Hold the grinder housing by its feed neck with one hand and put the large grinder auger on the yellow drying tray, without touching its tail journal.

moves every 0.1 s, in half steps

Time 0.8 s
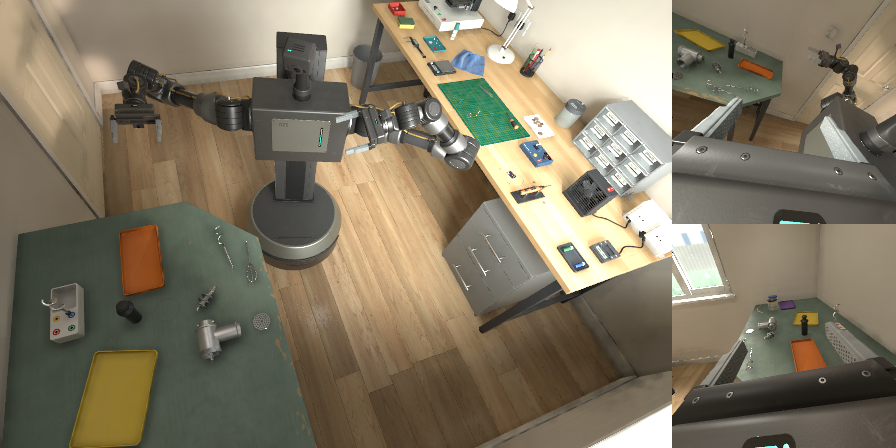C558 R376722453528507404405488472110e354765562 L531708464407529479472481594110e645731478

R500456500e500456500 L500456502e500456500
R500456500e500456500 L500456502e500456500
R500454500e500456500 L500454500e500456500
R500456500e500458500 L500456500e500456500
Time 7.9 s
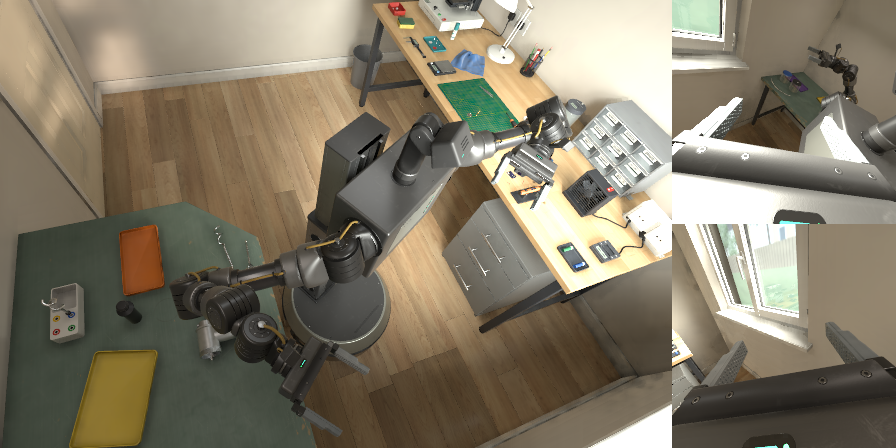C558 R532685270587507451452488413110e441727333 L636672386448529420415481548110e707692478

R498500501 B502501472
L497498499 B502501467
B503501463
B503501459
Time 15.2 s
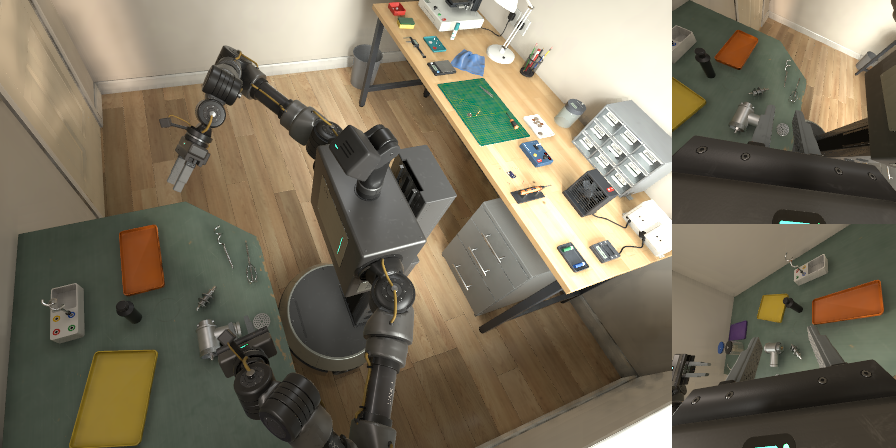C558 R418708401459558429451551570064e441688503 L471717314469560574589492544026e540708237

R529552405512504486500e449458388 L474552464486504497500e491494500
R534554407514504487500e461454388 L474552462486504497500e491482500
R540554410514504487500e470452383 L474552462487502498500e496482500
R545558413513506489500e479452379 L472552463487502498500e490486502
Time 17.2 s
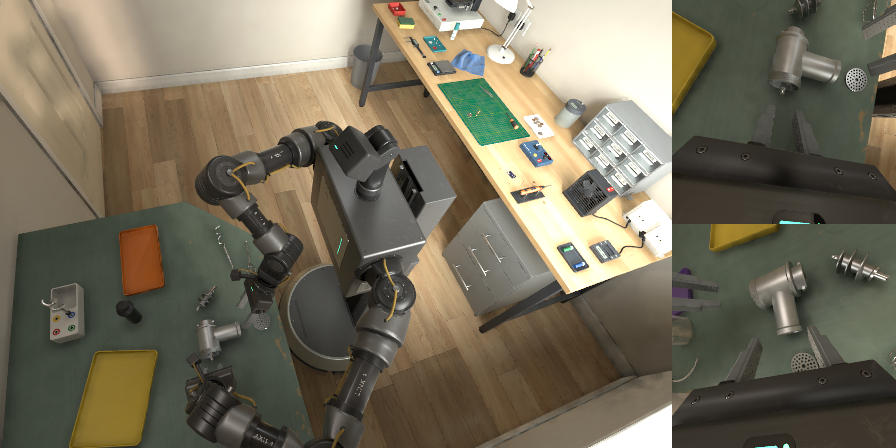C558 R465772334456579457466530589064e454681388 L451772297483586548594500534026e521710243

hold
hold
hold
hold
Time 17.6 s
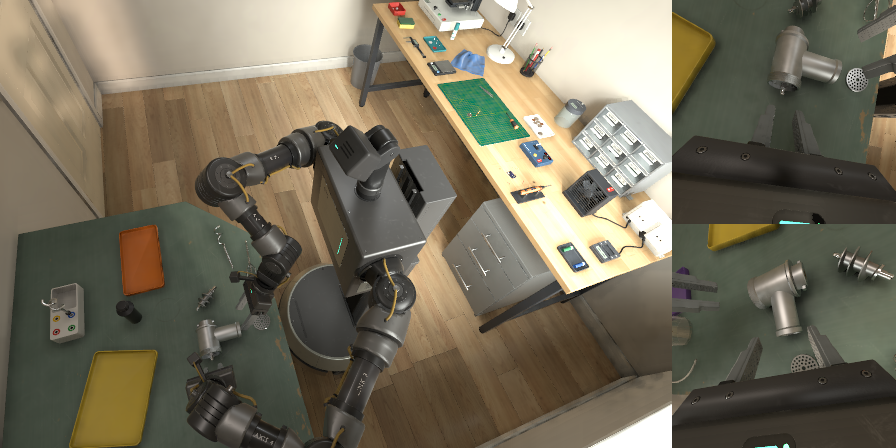C558 R465774333457579457466530589064e454682388 L451773297483586547594500534026e521711243

R488516492 L494518512
R475534483 L486538522
R464552475 L481560533
R459558470502500501500e476570508 L480566535
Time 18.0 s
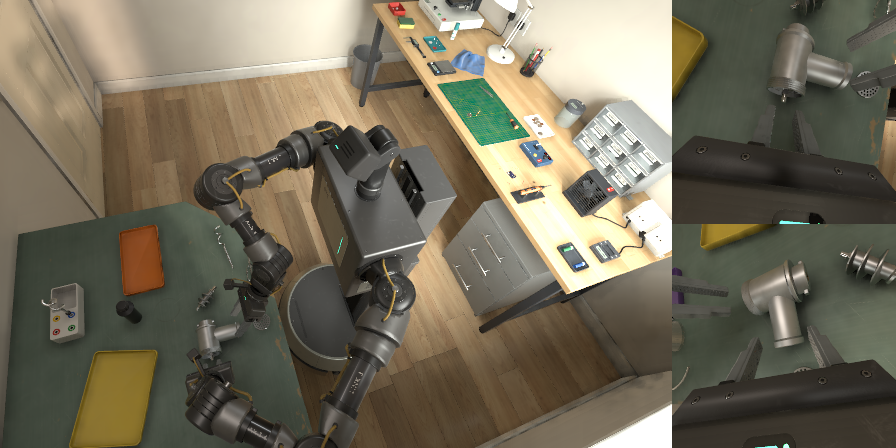C558 R460782329457579457466530589064e451688389 L448782302483586547594500534026e517714245

R468548475e478570509 L486554531
R481534484e481560511 L493534519
R491518491e486542509 L496518512
R496510495e491526509 L499512506
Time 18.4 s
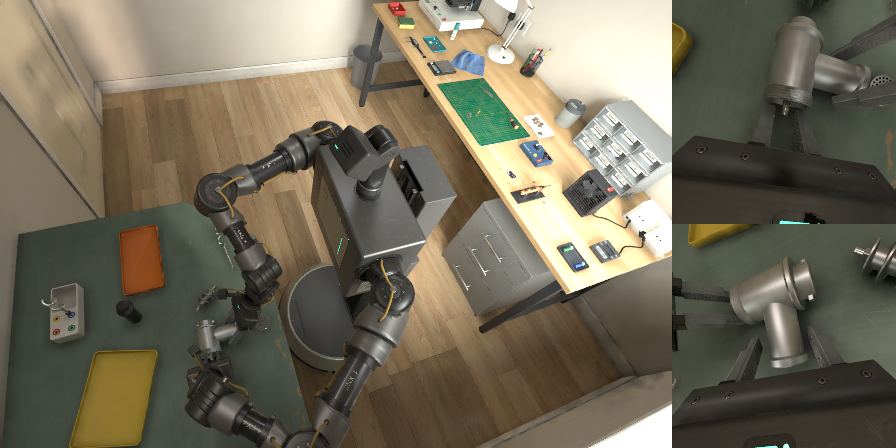C558 R456788326456579457466529589064e448700390 L447788306483586547594500534026e514719248

Re495514506
hold
hold
R500498500499500502460 L501498503500500500474
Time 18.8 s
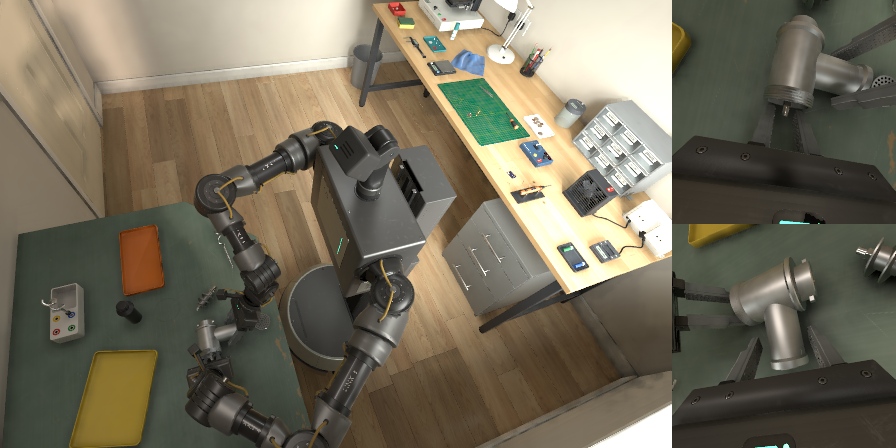C558 R456788326456579457466530589064e447702391 L447789306483586547594500534026e514720248

R500500500500500500460
R500500500500500500460
hold
R502500501500500500460
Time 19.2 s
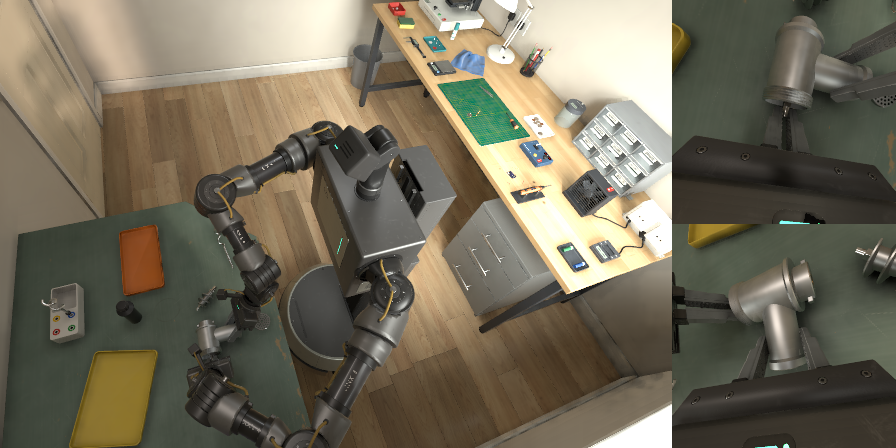C558 R455789326456579457466529589043e447702391 L447789306483586547594500534008e514720248

R501500498498500499490 L500500500
R501500498498500499490
R501500498498500499490
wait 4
L505500487
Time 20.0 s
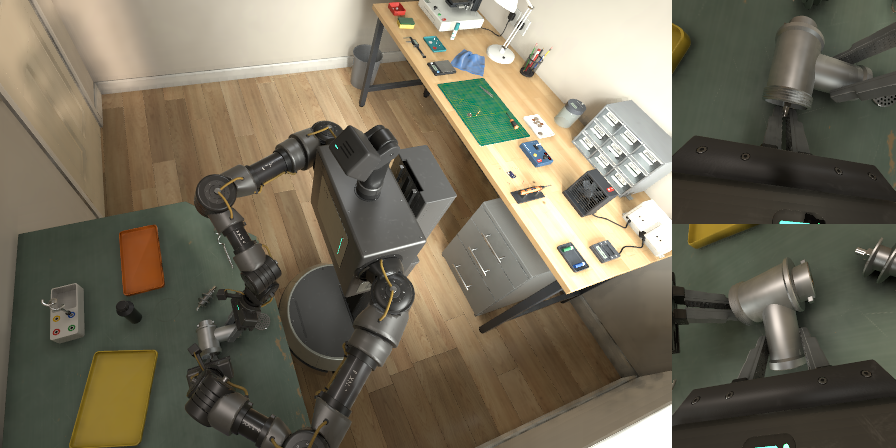C558 R455789326456579457466529589043e447702391 L447789306483586547594500534008e514720248

L510500471
L513502462504500502500
L515506463507500504500
L511510470510500503500
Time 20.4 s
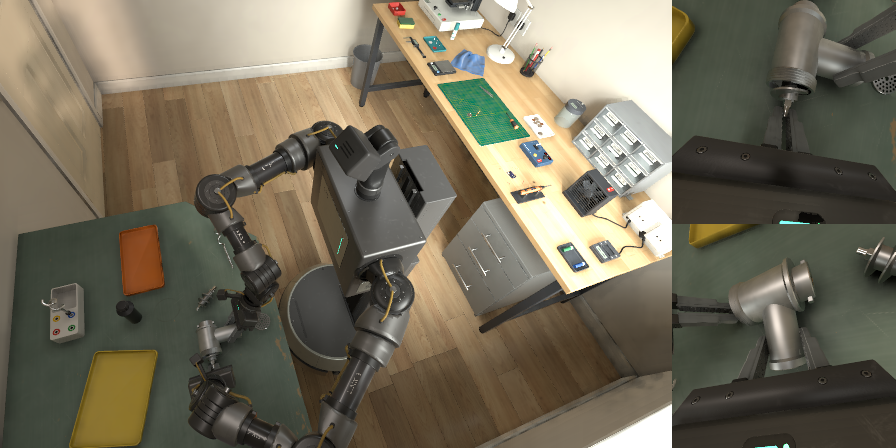C558 R456789325456579457466529589043e447702391 L449789301482585549594500534008e519720245

L509510478512500504500
L506508485512500504500
L503504490507500504500
L503502495505500503500
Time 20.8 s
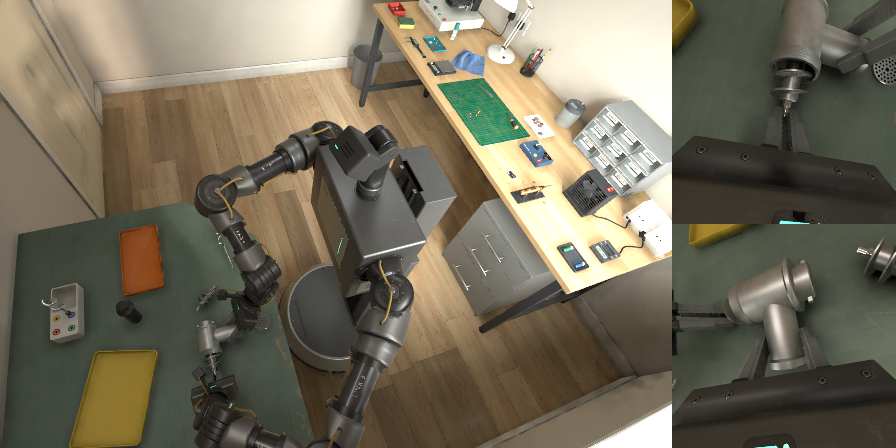C558 R456789325456579457466529589043e447702391 L450791297480581555594500534007e523722244

L502502496502500501540
L501500498502500501540
L500500500500500500540
L500500500500500500540
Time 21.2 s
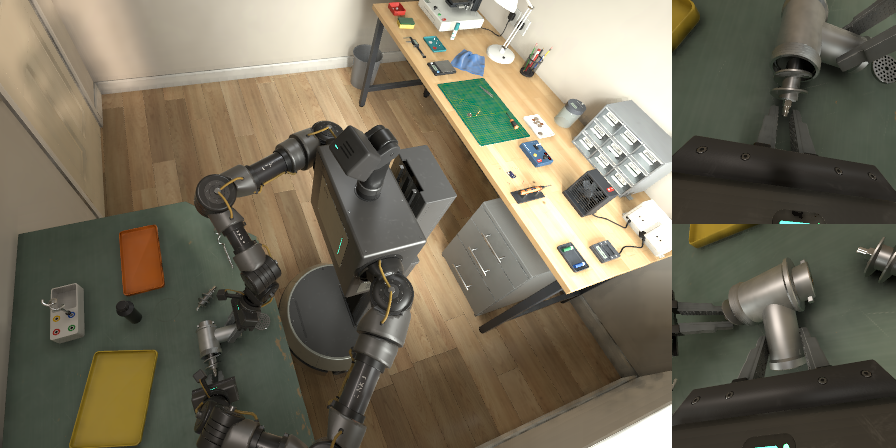C558 R456789325456579457466529589043e447702391 L450791296479580557594500534025e524723243

L500500500500500500540
L500500500500500500527
hold
hold
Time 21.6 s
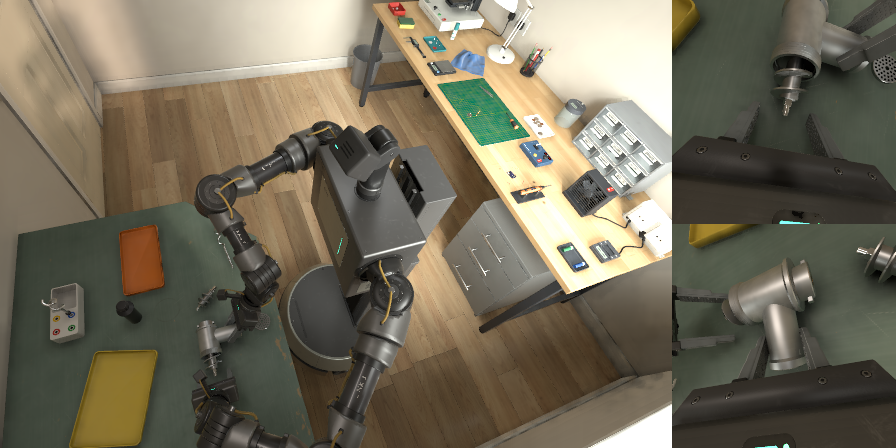C558 R456789325456579457466529589043e447702391 L450792296479580557594500534066e524723243

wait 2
L496498516
L491498531
L488498541
L487498538
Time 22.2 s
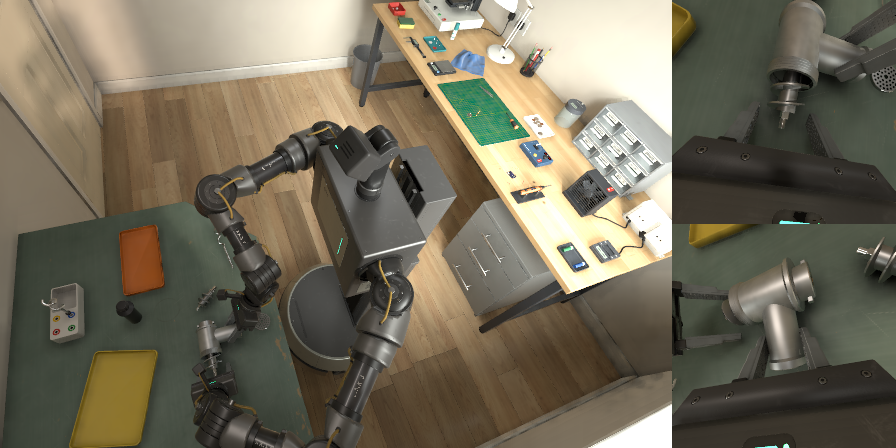C558 R456789325456579457466529589043e447702391 L449791301479580557594500534066e522723244

L491498531500502500500
L493500521
L495500513
L497500510
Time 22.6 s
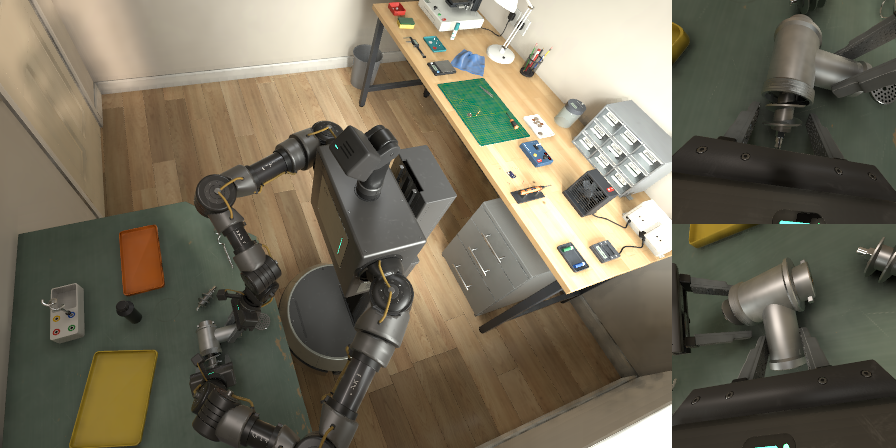C558 R456789325456579457466529589043e447702391 L447791306480580557594500533066e519724246

hold
hold
hold
L500498500500500500460
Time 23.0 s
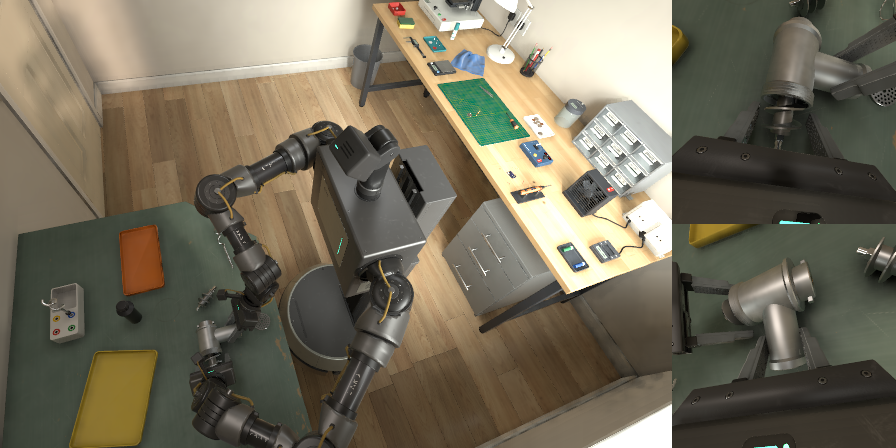C558 R456789325456579457466529589043e447702391 L447791306480580557594500533066e519724246

L500498500500500500460
L500500500500500500460
L500500500500500500460
L501500503500500500490
L501500503500500500490
L501500498496500500490
